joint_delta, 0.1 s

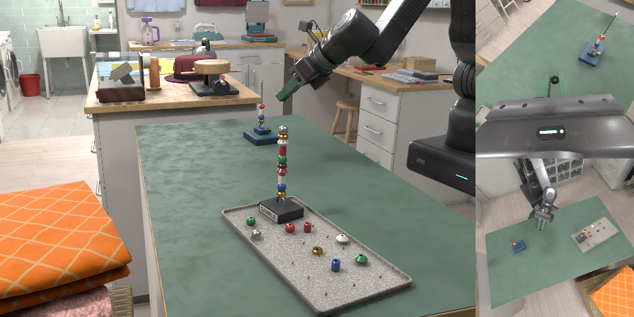R joints 5 30 112 -80 37 -57, 544 -184 186, 36 -63 -69, -87 -50 0, 16. Torso joints 434. Base. Camera 1128 736 407, -42 -84 -34, -89 45 0

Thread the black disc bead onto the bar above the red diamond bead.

R558494495506503483484 B500500500
